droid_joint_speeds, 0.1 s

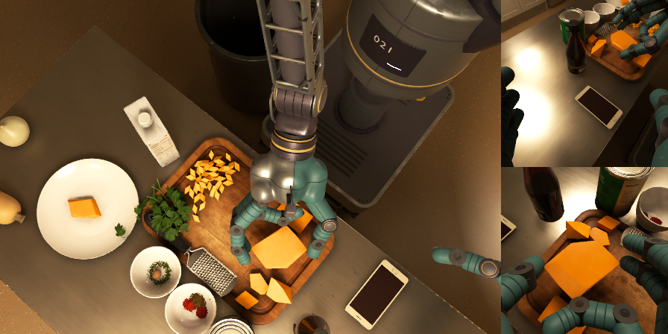R joints -18 53 -7 126 -6 -35 69, 693 86 95, 59 38 -71, 57 -82 3, 118, tips 0 -77 231, 37 69 235, 0 69 236, -37 -35 156. L joints 44 30 -5 111 59 55 -58, 612 419 214, 53 -64 -55, -77 -64 1, 202, tips 0 120 232, 37 -117 234, 0 -117 234, -37 -117 234. Torso joints 244. Camera 802 92 1109, -19 -15 -97, -63 77 1

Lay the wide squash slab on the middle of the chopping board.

[0.50, -0.17, 0.10, 0.00, -0.56, 0.17, 0.09, 0.49, 0.000, 0.000, 0.000, 0.000, 0.000, 0.000, 0.000, 0.000, 0.000, 0.000, 0.000, 0.000, 0.00, 0.00, 0.00, -0.01, 0.00, 0.01, 0.00, 0.00, 0.000, 0.000, 0.000, 0.000, 0.000, 0.000, 0.000, 0.000, 0.000, 0.000, 0.000, 0.000, -0.002]
